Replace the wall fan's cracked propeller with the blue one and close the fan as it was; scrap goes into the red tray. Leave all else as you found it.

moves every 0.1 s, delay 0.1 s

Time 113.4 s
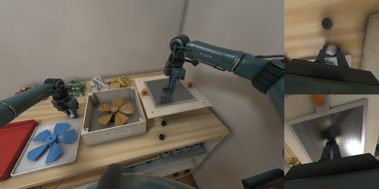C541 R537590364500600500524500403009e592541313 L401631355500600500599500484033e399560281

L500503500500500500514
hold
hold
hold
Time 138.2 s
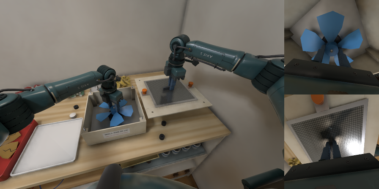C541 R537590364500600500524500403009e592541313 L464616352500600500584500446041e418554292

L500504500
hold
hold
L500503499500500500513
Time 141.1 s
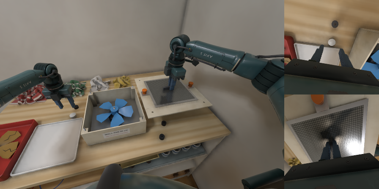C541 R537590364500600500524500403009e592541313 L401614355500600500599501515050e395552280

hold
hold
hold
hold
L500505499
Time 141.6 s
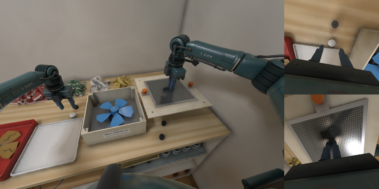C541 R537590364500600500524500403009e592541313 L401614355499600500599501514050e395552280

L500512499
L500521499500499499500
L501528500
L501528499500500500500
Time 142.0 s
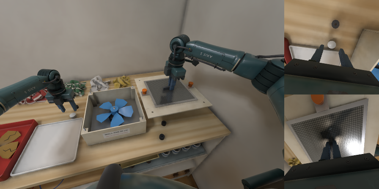C541 R537590364500600500524500403009e592541313 L401623355500600500599500515050e396556280

L500522499
L500514500
L500509500
L500504500
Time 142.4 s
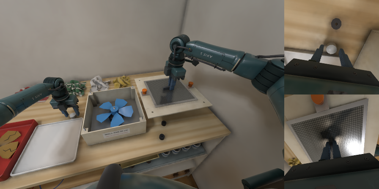C541 R537590364500600500524500403009e592541313 L401630355500600500599500515050e398559281

hold
hold
L499500500500500500460
L500500500500500500460
L500500500500500500460
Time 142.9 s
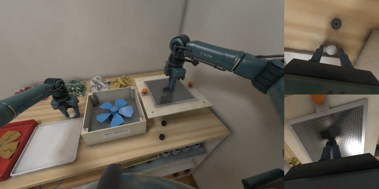C541 R537590364500600500524500403009e592541313 L401631355500600500599500515042e399560281

L500499500500500500462
hold
hold
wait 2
L500495500
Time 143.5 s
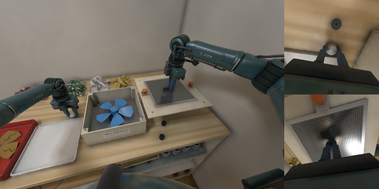C541 R537590364500600500524500403009e592541313 L401631355500600500599500515033e399560281

L500488499
L500473499500498500500
L500460500500494500500
L500451500500484500500
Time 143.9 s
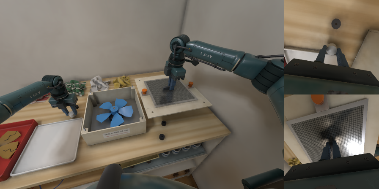C541 R537590364500600500524500403009e592541313 L401622355500600500598500517033e396555280

L501448500500475500500
L504450499500468500500
L511456499500463500500
L527469500500460500500
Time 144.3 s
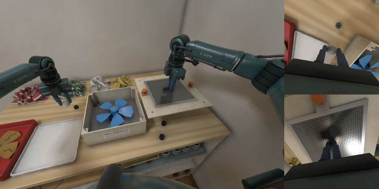C541 R537590364500600500524500403009e592541313 L402600354500600500584500555033e393545280

L544482500501460500500e507489506
L555493499501460500500e511494509
L561498498500460499500e516500511
L564500498500460499500e522503515
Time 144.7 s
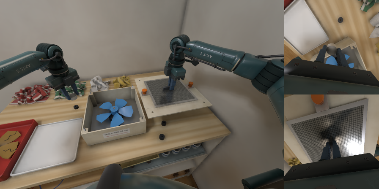C541 R537590364500600500524500403009e592541313 L422593354499600501538500593033e398542284

L564500498500459499500
L563501498500460499500
L561502499500461500500
L550503499501467500500
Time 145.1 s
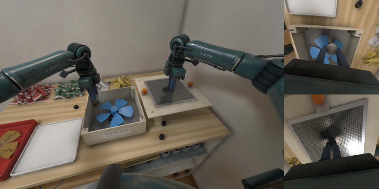C541 R537590364500600500524500403009e592541313 L450593353500600500479500598033e411544291

L536505499501475500500
L519505499500485499500
L506505500500494499500
L501503500
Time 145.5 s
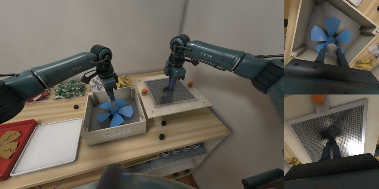C541 R537590364500600500524500403009e592541313 L463595353500600500450500586033e417545293

hold
hold
hold
hold
L500506499
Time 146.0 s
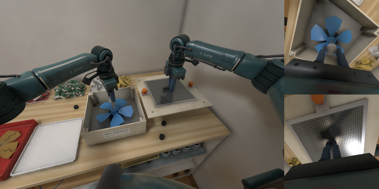C541 R537590364500600500524500403009e592541313 L464596353500600500449500586033e417545293

L500513499
L500521499
L499524499
L499521499
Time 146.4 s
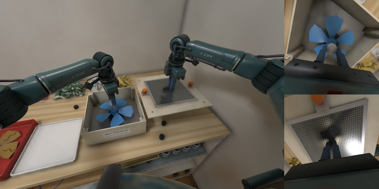C541 R537590364500600500524500403009e592541313 L463604352500600500449500586033e417549293

L500515500
L500510500
L500505500
hold
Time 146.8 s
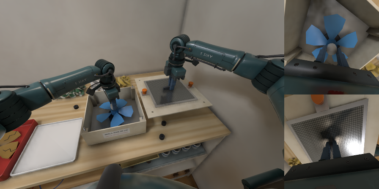C541 R537590364500600500524500403009e592541313 L463609352500600500449500586033e417552292

hold
L500503499
L500506499500503501500
L500504500500524501500
L499503499499546501500
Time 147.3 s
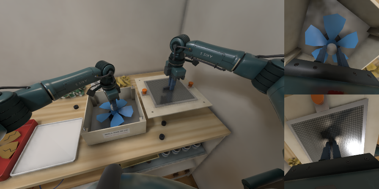C541 R537590364500600500524500403009e592541313 L464610352500600500455500589033e417552293

L499503499499556500500
L499503499499558500500
L499503499499558501500
L499503499499558501500
